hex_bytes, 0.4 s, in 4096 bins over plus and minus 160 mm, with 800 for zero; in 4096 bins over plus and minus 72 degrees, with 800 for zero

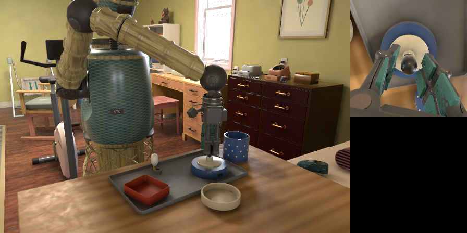R 119 349 862, -1 100 0, -8 0 100, 39. Camera 443, 0 27 96, 100 0 0

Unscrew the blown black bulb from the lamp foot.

8017FC81B803806810A5B
